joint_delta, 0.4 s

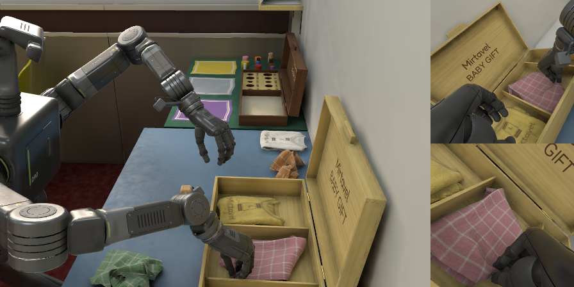R joints 110 39 -112 85 -110 48 -130, 652 -203 826, 1 -1 -100, 99 13 1, 0, tips 14 36 126, 21 50 126, 4 49 126, -13 47 122, -26 49 109. L joints 134 31 -117 100 88 -37 49, 580 35 991, 12 -18 -98, -86 47 -19, 31, tips 15 -24 124, 21 -70 126, 4 -70 125, -13 -71 122, -27 -72 109. Torso joints 181. Base. Camera 672 -945 1561, -8 88 -47, 100 8 -1

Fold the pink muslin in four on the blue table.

R496501498501495497504500t505540481i498482492m501490494r500500500l499500500 L500500500500500500500501t500500500m500500500r500500500l500500500 B500500500
